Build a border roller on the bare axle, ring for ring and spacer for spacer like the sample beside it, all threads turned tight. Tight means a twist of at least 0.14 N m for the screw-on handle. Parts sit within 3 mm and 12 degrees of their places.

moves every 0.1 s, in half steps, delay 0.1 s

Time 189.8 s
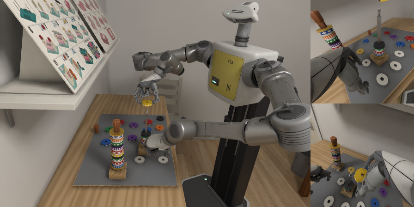C526 R496607478505594466400504496030t514518624i517581624m507549568r489546560e485581575 L511647437512594532597496475039t513487628i516412630m507453580r489457571e598566369

hold
hold
R503500486500502500500
R504500469502502501500e495484465
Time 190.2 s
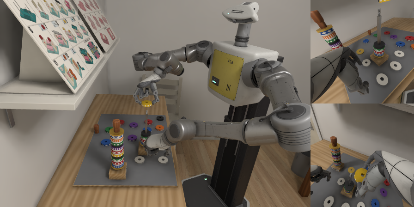C526 R496607477505594466400504497030t514518624i517581624m507549568r489546560e485581574 L511647437512594532597496475039t513487628i516412630m507453580r489457571e598566369

R506500459501502503500e492464456
R505500461501504503500e494468457
R503500471e497478464
R502500484e499484480
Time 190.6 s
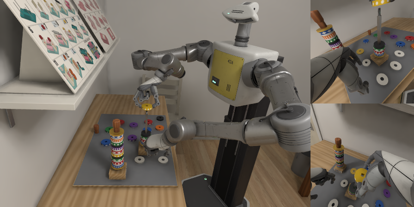C526 R497608469503595467400503499030t514518624i517581624m507549568r489546560e484575565 L511647437512594532597496475039t513487628i516412630m507453580r489457571e598566369

R502508496500500500500e499482493
R501514503e499490502
R500518504e500504504
R501518503e501508503
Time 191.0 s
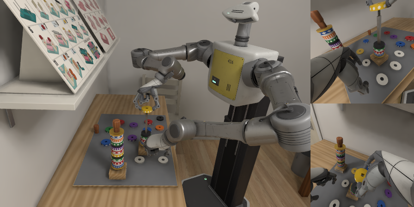C526 R497611468503595468400503499030t514518624i517581624m507549568r489546560e484573564 L511647437512594532597496475039t513487628i516412630m507453580r489457571e598566369

R503522503
R503520503
R501520503
R501524503
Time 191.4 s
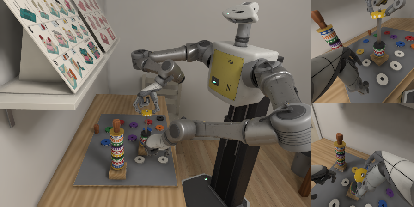C526 R497615468503595468400503499030t514518624i517581624m507549568r489546560e484576565 L511647437512594532597496475039t513487628i516412630m507453580r489457571e598566369

R501538503
R501552503497500501500
R501566503e509540510
R503576503e511544509
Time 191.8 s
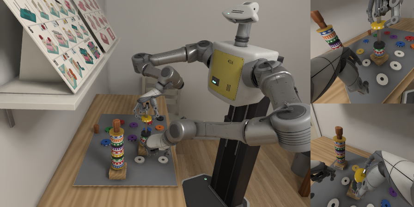C526 R497626468503594467400503499030t514518624i517581624m507549568r489546560e486583566 L511647437512594532597496475039t513487628i516412630m507453580r489457571e598566369

R503572503e512544507
R503560503e510538506
R501542503e509528506
R501528503e506516502
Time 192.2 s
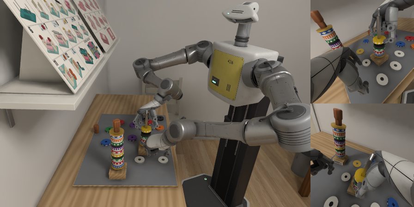C526 R497639468503594467400503499030t514518624i517581624m507549568r489546560e488591567 L511647437512594532597496475039t513487628i516412630m507453580r489457571e598566369

R501514503
hold
Rt502511498i500490498
hold
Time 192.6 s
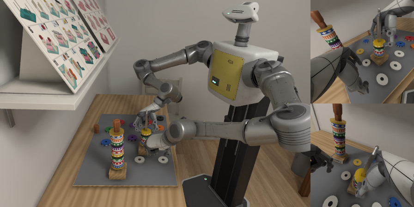C526 R497641468503594467400503499030t514518624i517581624m507549568r489546560e488592567 L511647437512594532597496475039t513487628i516412630m507453580r489457571e598566369

Rt502508499i501493499 L503500503
Rt501503500i501497500 L506504511
R501496503t500499501i501500500 L510510519498498499500
R501494503 L518520531498492499500
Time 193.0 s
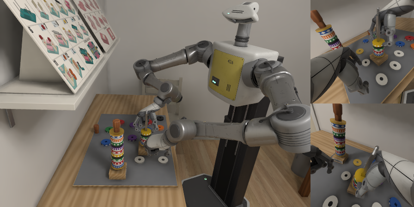C526 R497641468503594467400503499031t514518624i517582624m507549568r489546560e488592567 L511648439512594532597496476039t513487628i516412630m507453580r489457571e598568369

R500492504t500499501i500501499 L524530542500486500500
R500490517500496500500t500499502 L529538551500482500500
R497492533500492500500t499497504i499503502 L530542553500480500500
R490500556500484500500t498493507i499508508m500499504r500499503 L526540547500484500500
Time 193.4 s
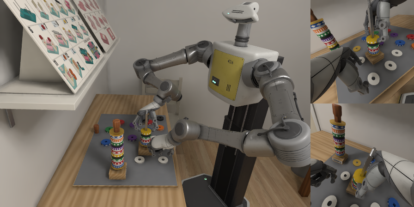C526 R496639471504594467400503496034t514515626i517583624m507549568r489546560e488590571 L516656448509594533599495488039t513487628i516412630m507453580r489457571e601584371

R483512573498476499500t499494505m500498507r500499506e504478601 L519536538501490503500
R483522590499470497500t499497501i500504504m500498508r500499507 L512528522
R485528600499466497500m500499507r500499506 L506520511500498500500
R490532604500464500500t500502498m500500505r500499505e534466639 L503510503
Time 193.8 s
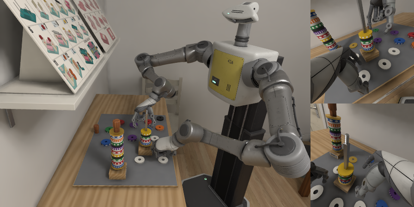C526 R493643488511594468403503476042t512510630i516590631m507546576r489545567e490586596 L519662453507594534600496492039t513487628i516412630m507453580r489457571e603593373

R496530604500462500500m500501504r500499504
R503528605500462500500
R509528605499464497500
R516528604499464497500
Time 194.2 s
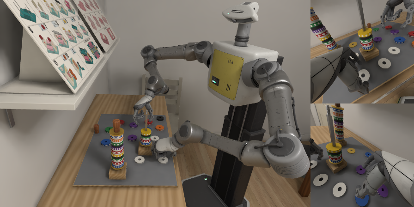C526 R493650510519594472413503451041t513512629i516590631m507547580r489544571e500578622 L519662453507594534600495493039t513487628i516412630m507453580r489457571e603594373

R519528603499464497500
R520532599501466498500
R521534591501468498500e541458549
R521534576501472498500e529466534
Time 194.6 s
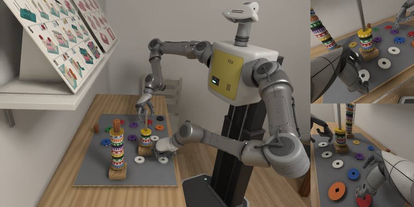C526 R498656530526594478428504431041t513512629i516590631m507547580r489544571e512568637 L519662453507594534600495492039t513487628i516412630m507453580r489457571e603594373

R518530557501478498500e520480521
R512526535500486500500e508494507
R508520518500494500500e502504501
R504510506e498502499
